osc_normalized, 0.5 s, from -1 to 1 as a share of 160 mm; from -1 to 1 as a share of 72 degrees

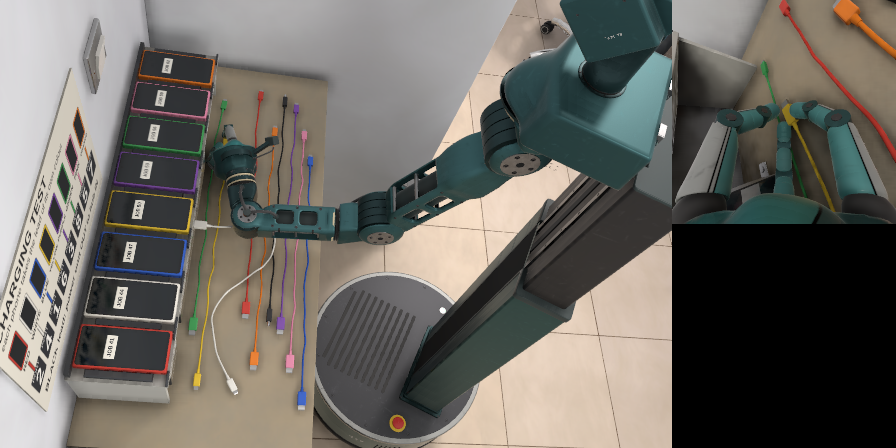R 601 -15 19, 54 -65 -53, -33 42 -85, 17, tips 0 -15 152, 15 8 152, -15 9 152. Base. Camera 205 733 1228, 7 -49 -87, -89 -41 17

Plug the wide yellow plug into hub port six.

[0.000, -0.001, -0.015, 0.000, 0.000, 0.000, 1.00, 0.000, 0.064, -0.039, -0.119, -0.073, -0.066, 0.126, -0.066, -0.066, 0.000, 0.000, 0.000]
